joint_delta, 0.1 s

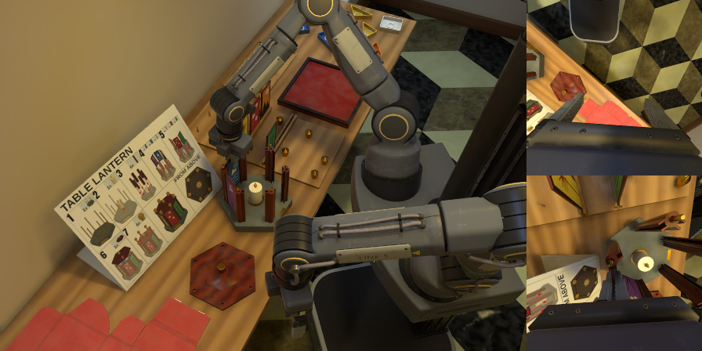R joints 28 36 29 99 -46 56 -23, 474 -274 952, 0 0 -100, -75 67 0, 3. L joints -10 15 -2 96 -20 73 15, 435 222 1124, 0 0 -100, 0 100 0, 110. Torso joints 574. Base. Camera 556 573 1987, -12 -60 -79, -98 20 0

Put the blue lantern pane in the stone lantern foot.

R499508494503492488505497 B500500500
